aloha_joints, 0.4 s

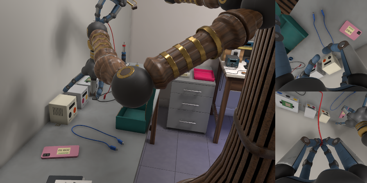R joints 54 86 -73 122 79 -78 0, 693 -143 1283, 44 32 -84, 27 84 46, 7, tips 0 -12 177, 12 4 178, -3 14 178, -13 -5 178. L joints 39 63 -86 107 64 -100 -23, 632 102 992, 1 -1 -100, -4 100 -1, 17, tips 0 18 163, 146 0 157, 0 -18 163, -146 0 157. Torso joints 441. Base. Camera 330 1024 1465, 13 -90 -42, -99 -16 5
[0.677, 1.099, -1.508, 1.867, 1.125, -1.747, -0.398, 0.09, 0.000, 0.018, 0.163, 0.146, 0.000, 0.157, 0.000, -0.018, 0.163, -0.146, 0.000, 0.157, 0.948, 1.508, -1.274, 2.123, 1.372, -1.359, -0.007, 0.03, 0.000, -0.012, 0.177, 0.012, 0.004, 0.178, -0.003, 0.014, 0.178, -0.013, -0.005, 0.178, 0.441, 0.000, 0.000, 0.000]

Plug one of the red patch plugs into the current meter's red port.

[0.707, 1.108, -1.527, 1.908, 1.138, -1.751, 0.012, 0.09, 0.000, 0.018, 0.163, 0.145, 0.000, 0.158, 0.000, -0.018, 0.162, -0.146, 0.000, 0.157, 0.825, 1.555, -1.239, 2.020, 1.547, -1.358, -0.526, 0.00, 0.000, 0.015, 0.157, -0.029, 0.000, 0.143, 0.000, -0.026, 0.144, 0.028, 0.000, 0.143, 0.442, 0.000, 0.000, 0.000]
